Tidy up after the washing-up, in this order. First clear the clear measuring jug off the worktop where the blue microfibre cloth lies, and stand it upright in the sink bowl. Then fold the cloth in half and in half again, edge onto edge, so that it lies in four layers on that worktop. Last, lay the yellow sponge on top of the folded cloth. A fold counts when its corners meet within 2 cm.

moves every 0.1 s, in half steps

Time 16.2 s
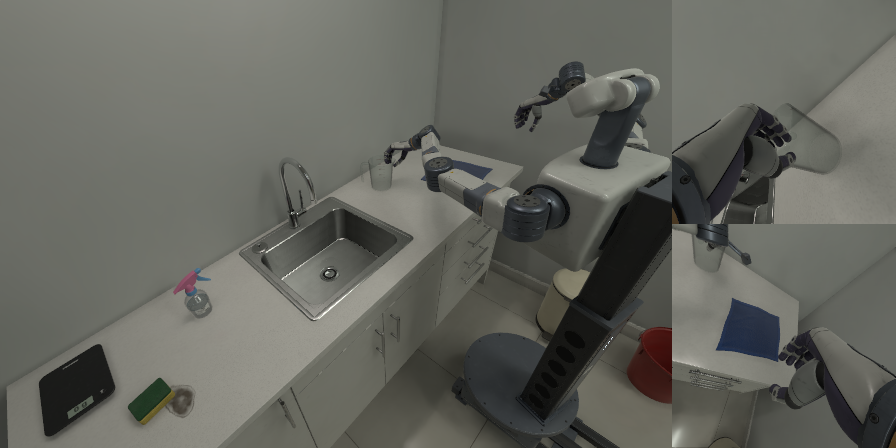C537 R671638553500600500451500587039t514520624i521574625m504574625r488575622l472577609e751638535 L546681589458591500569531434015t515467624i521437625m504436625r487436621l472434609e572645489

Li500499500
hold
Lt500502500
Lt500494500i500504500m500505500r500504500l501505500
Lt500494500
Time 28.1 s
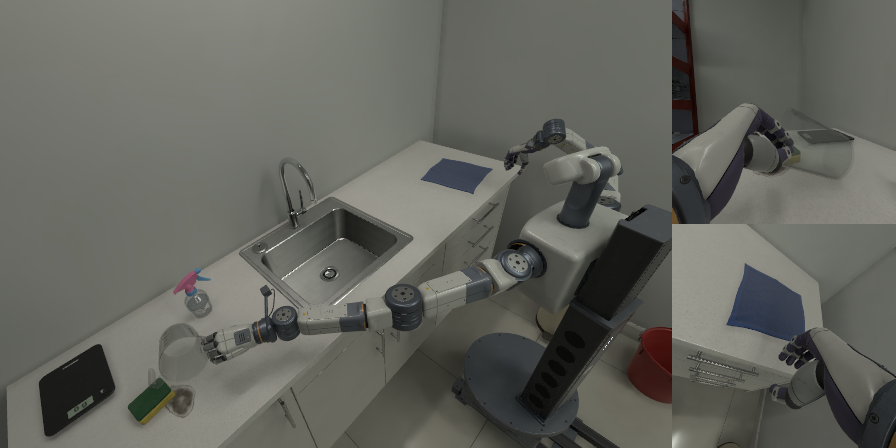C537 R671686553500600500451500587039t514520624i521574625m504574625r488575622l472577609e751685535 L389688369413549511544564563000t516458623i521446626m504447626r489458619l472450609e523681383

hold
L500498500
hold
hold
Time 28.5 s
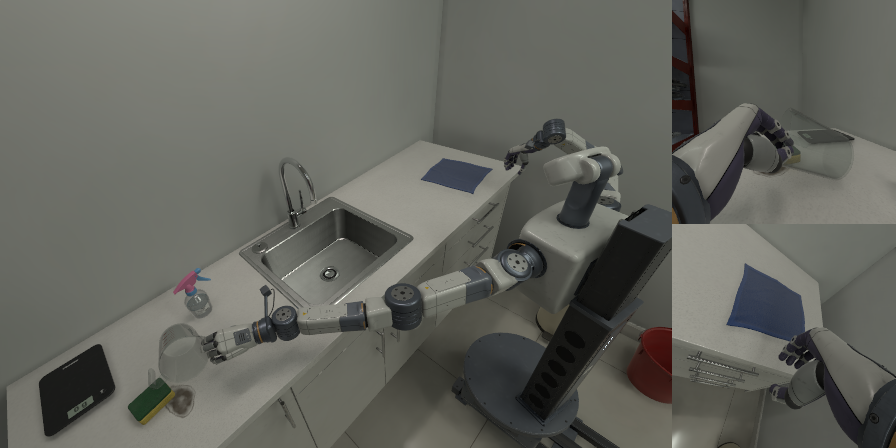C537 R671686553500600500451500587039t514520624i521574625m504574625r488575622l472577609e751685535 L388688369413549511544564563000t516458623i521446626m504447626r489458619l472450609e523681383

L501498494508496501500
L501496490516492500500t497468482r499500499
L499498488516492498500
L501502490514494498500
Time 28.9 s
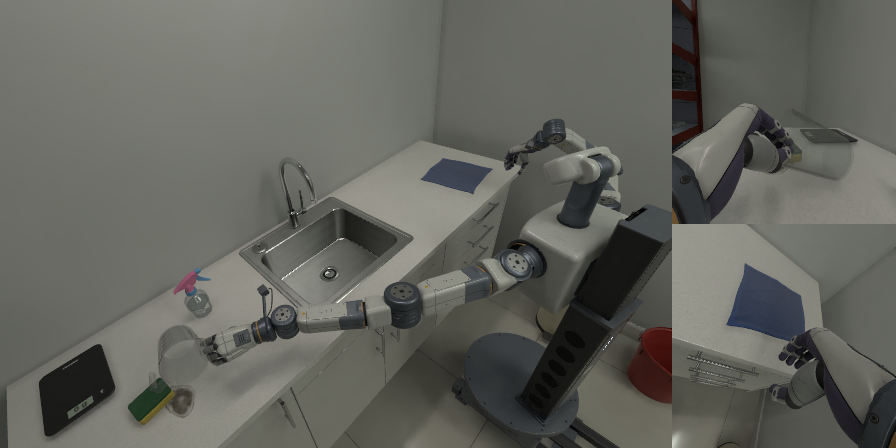C537 R671686553500600500451500587039t514520624i521574625m504574625r488575622l472577609e751685535 L388687368413549511542558569000t516458623i521446626m504447626r489458618l472450609e522681385

L501508494
L500512498
hold
L500504500
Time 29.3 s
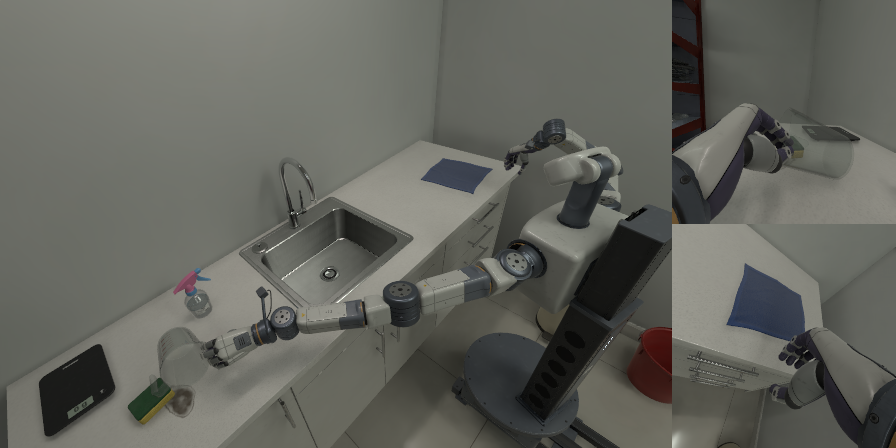C537 R671686553500600500451500587039t514520624i521574625m504574625r488575622l472577609e751685535 L388689367414549512542556572000t516458623i521446626m504447626r488458618l472450609e522682386

hold
hold
hold
hold
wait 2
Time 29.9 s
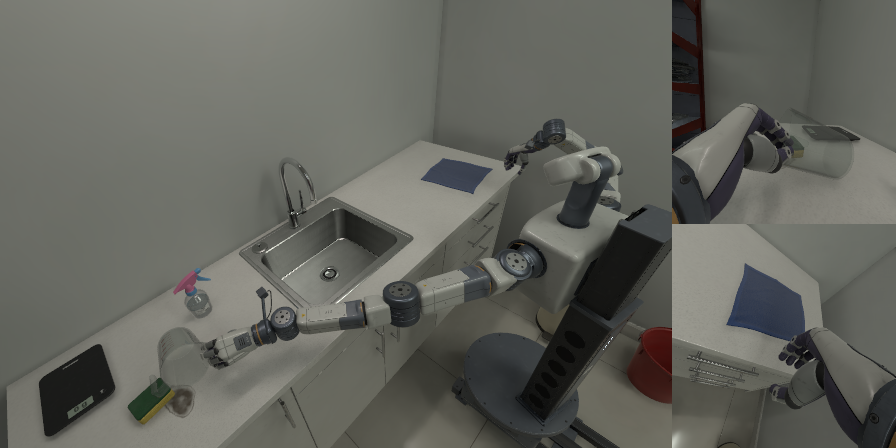C537 R671686553500600500451500587039t514520624i521574625m504574625r488575622l472577609e751685535 L388690367414549512542556572000t516458623i521446626m504447626r488458618l472450609e522682386

L498498500
hold
hold
hold
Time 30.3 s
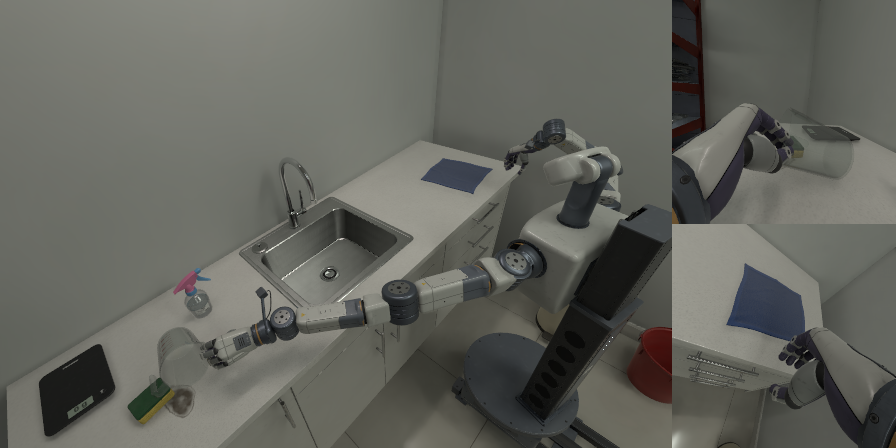C537 R671686553500600500451500587039t514520624i521574625m504574625r488575622l472577609e751685535 L388690367414549512542556572000t516458623i521446626m504447626r488458618l472450609e522682387

hold
L507502495500498500500
L515502496
L521500494
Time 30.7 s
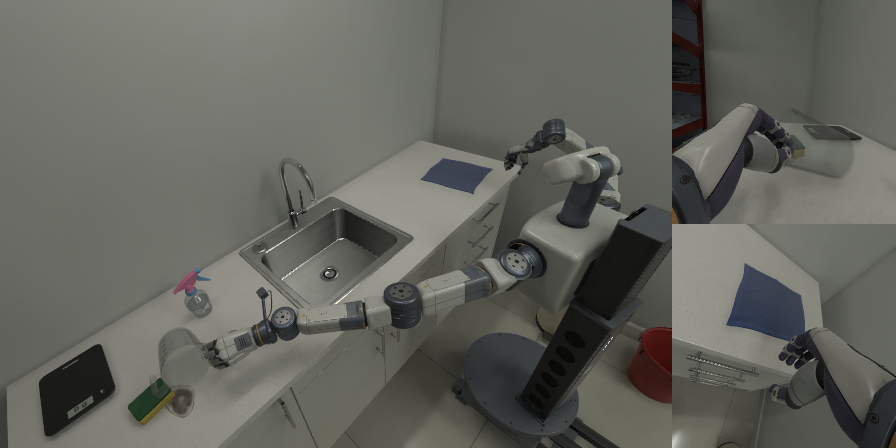C537 R671686553500600500451500587039t514520624i521574625m504574625r488575622l472577609e751685535 L389690366414549511541556572000t516458623i521446626m504447626r488458618l472450609e523682383

L521496494
L519498496
L518498498500498502500
L519500496
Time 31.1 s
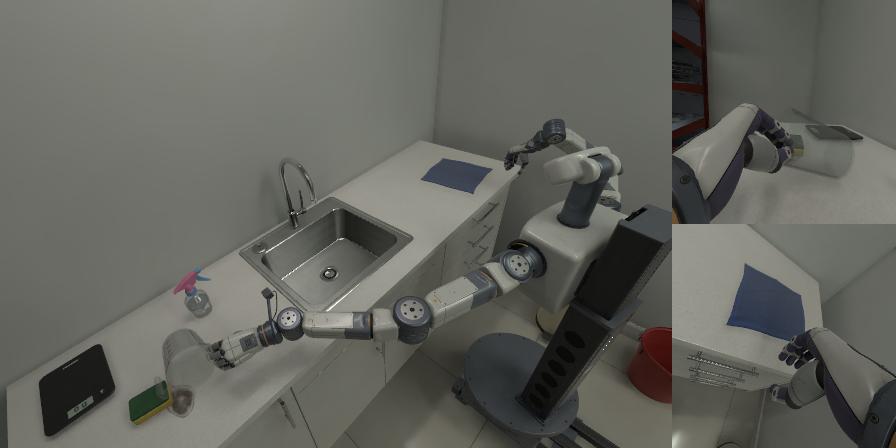C537 R671686553500600500451500587039t514520624i521574625m504574625r488575622l472577609e751685535 L393690365414549511541556572000t516458623i521446626m504447626r488458618l472450609e527685373

L519498494
L513498495
Lt498468482i497529483m501517489r500500501
L500500502500500500500
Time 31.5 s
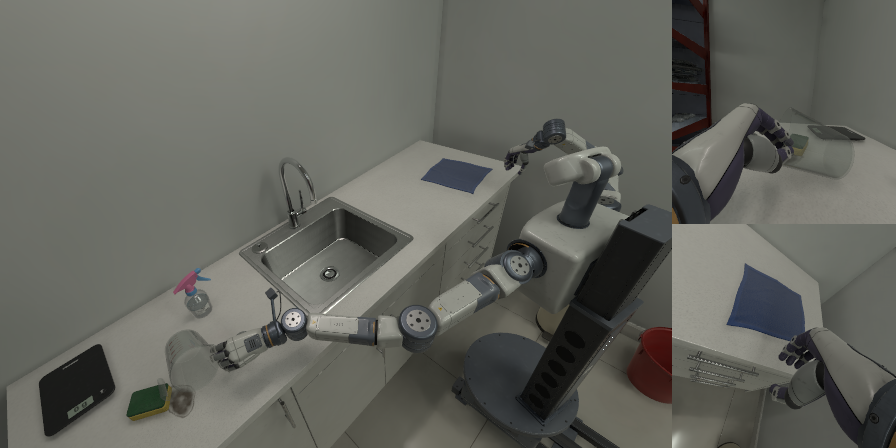C537 R671686553500600500451500587039t514520624i521574625m504574625r488575622l472577609e751685535 L396690365413549510540556573000t516458623i521446626m504447626r488458618l472450609e529687369

L500500500
hold
hold
L500484498
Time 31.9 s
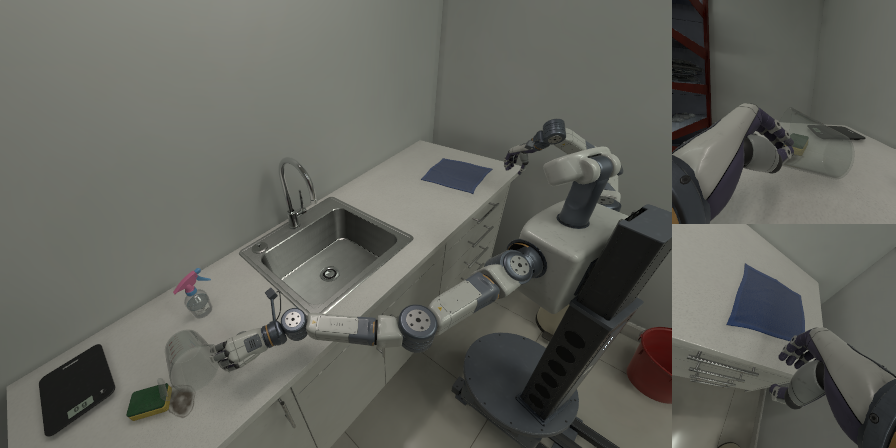C537 R671686553500600500451500587039t514520624i521574625m504574625r488575622l472577609e751685535 L396690365413549510540556573000t516458623i521446626m504447626r488458619l472450609e529687369

L501472494502498500500
L502470486510496503500
L503480476517494506500m501518488r500497502
L501488470521492506500
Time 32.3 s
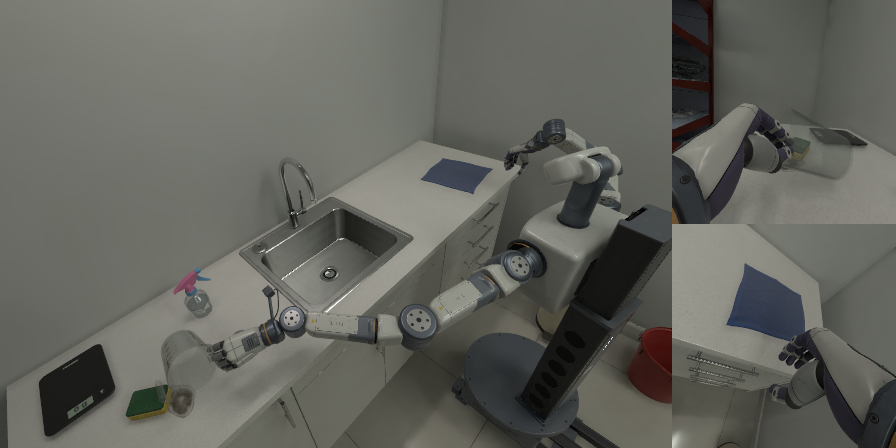C537 R671686553500600500451500587039t514520624i521574625m504574625r488575622l472577609e751685535 L396686363413548510539553575000t516458623i521446626m504447625r488458619l472450609e529687370

L502492466521490506500
L500496464521490508500
L500502462521490508500m500517489r499498501
L500508464521492508500
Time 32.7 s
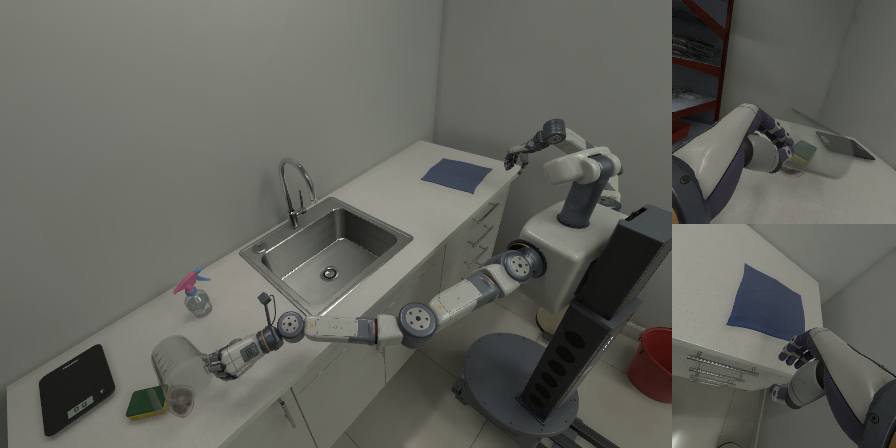C537 R671686553500600500451500587039t514520624i521574625m504574625r488575622l472577609e751685535 L395685355410542512531541586000t516458623i521446626m505447625r489458619l472450609e528686371

L502512466519492510500
L502516466519492514500
L502520468519492514500
L500524466519492514500
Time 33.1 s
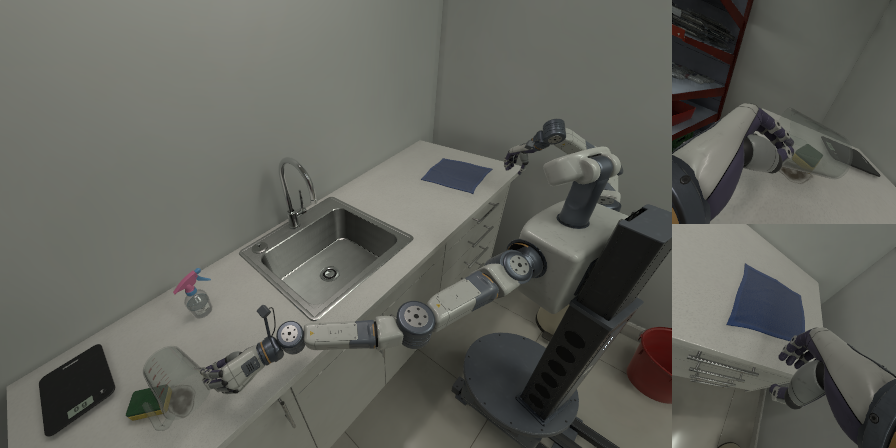C537 R671686553500600500451500587039t514520624i521574625m504574625r488575622l472577609e751685535 L395688348406533512523531592000t516458623i521446626m504447625r489458619l472450609e528686371

L500524468519492512500
L499520470515492510500
L500514478511494509500
L501506488507496507500
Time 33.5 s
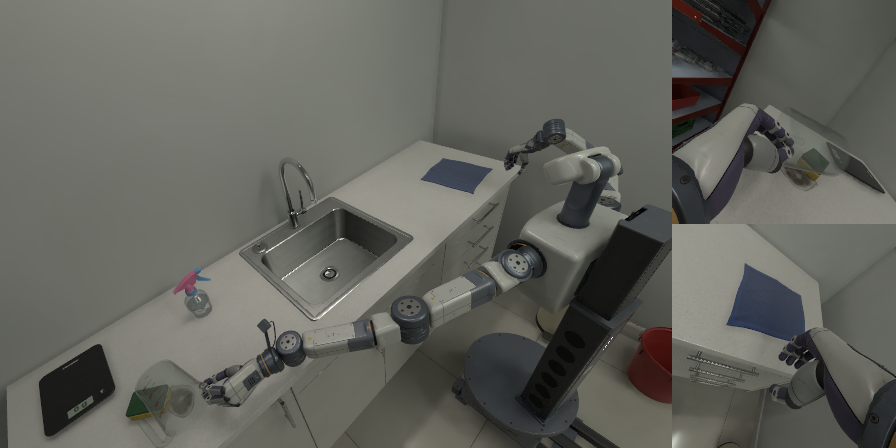C537 R671686553500600500451500587039t514520624i521574625m504574625r488575622l472577609e751685535 L395692342404525511517523596000t516458623i521446626m504447625r489459619l472450609e526685375

hold
hold
hold
hold
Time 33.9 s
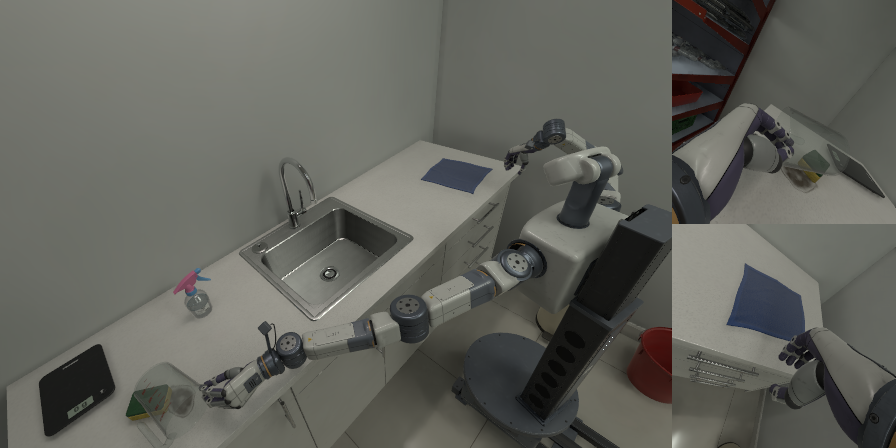C537 R671686553500600500451500587039t514520624i521574625m504574625r488575622l472577609e751685535 L395692342403524510516522596000t516458623i521446626m504447625r489459619l472450609e526685376

L494508503502504500500
L487510511504508504500
L486508521504508504500
L489506523e488518537
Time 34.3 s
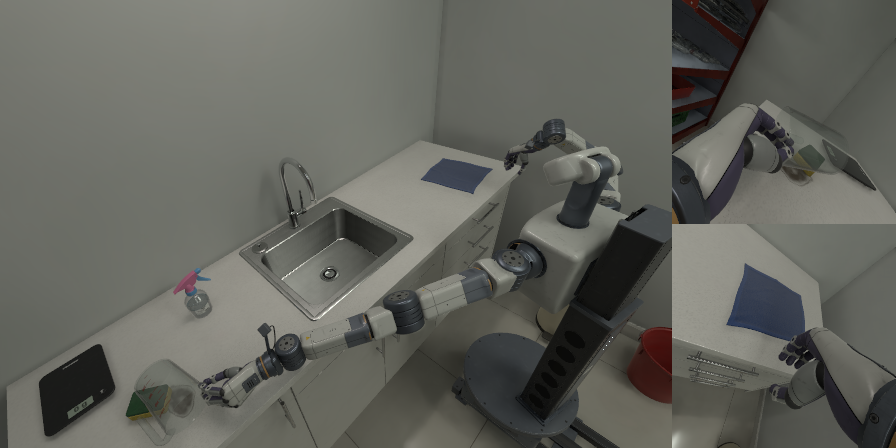C537 R671686553500600500451500587039t514520624i521574625m504574625r488575622l472577609e751685535 L393694345404522515519520596000t516458623i521446626m504447625r489459619l472450609e523686383

Le494512519
L500500502
hold
hold
hold
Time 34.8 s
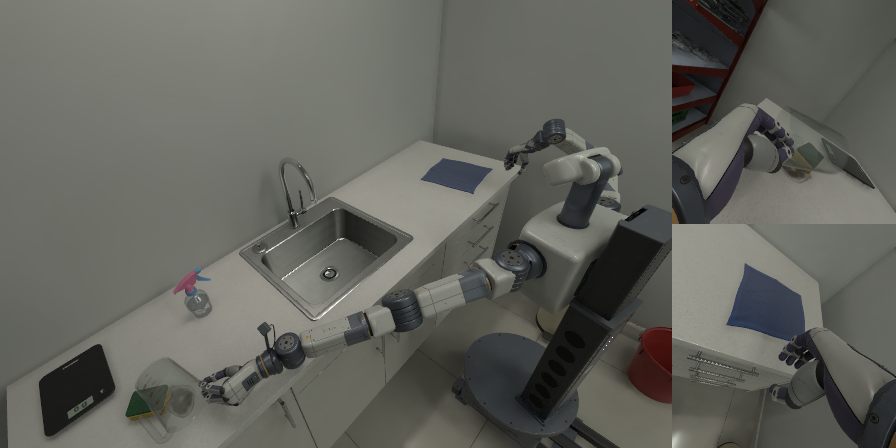C537 R671686553500600500451500587039t514520624i521574625m504574625r488575622l472577609e751685535 L393694345404523515519520596000t516458623i521446626m504447625r489459619l472450609e522688385

hold
L499498506500502502500t498468482i497530482m501517489r500498501
L496498514
L494498519500504500500
L494498519
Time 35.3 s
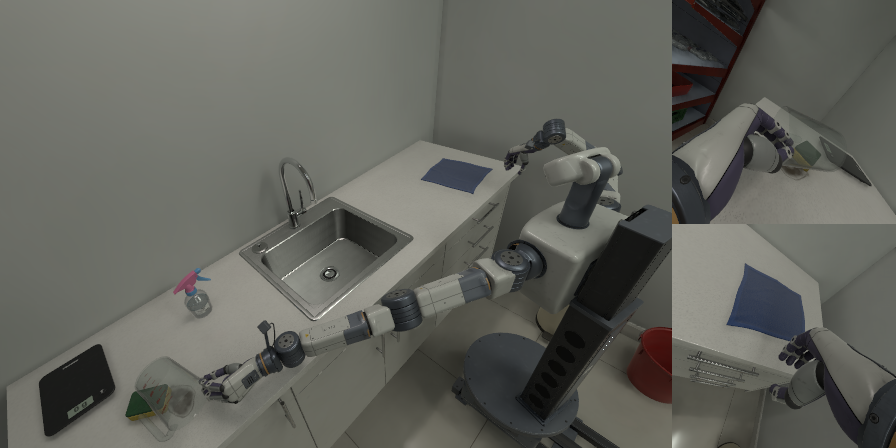C537 R671686553500600500451500587039t514520624i521574625m504574625r488575622l472577609e751685535 L392694348404522516521520596000t517458623i521446626m504448625r489459618l472450609e522688386

L496498518
L496498518500502502500
L496498518500504502500
L496498518
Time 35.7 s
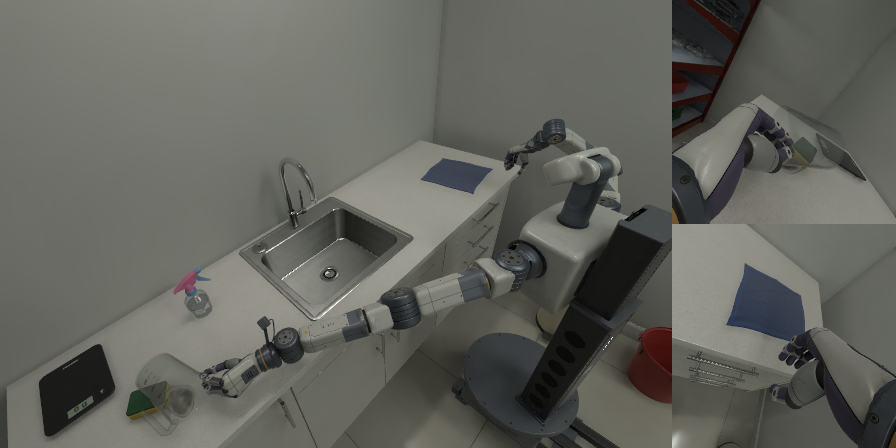C537 R671686553500600500451500587039t514520624i521574625m504574625r488575622l472577609e751685535 L391694351404522517522519596000t517458623i521446626m504448625r489459618l472450609e522688387

hold
hold
L500498500
L500498500
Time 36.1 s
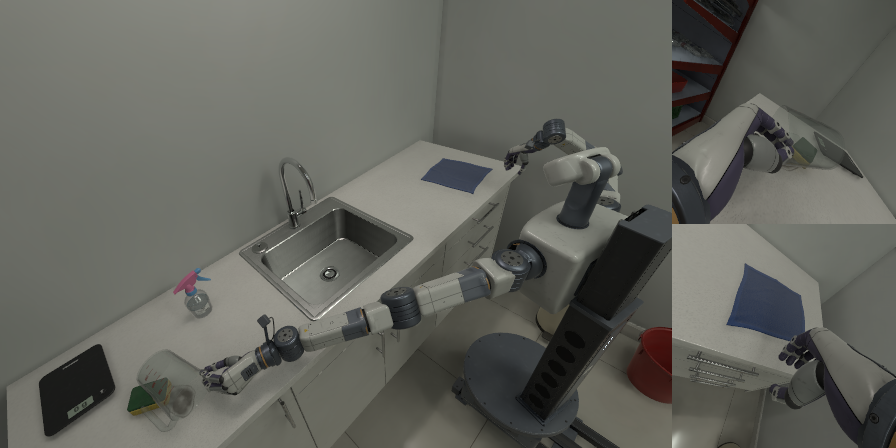C537 R671686553500600500451500587039t514520624i521574625m504574625r488575622l472577609e751685535 L391694353404522518523520595000t517458623i521446626m504448625r489459618l472450609e522687387

hold
hold
L502502504500500500500e503494488
L501504508e506488479
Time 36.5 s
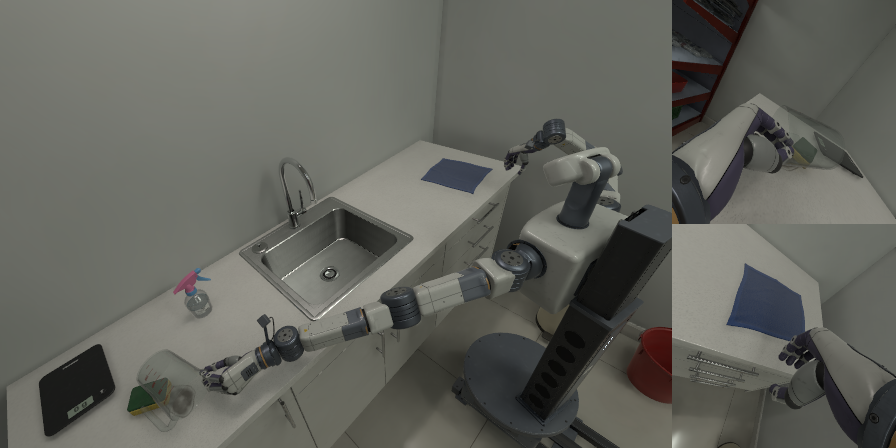C537 R671686553500600500451500587039t514520624i521574625m504574625r488575622l472577609e751686535 L391694353404523518523520595000t517458623i521446626m504448625r489459618l472450609e522687386

L505506511e512490467
L506500515e514494461
L506496517e515498459
R500500500 L508494519
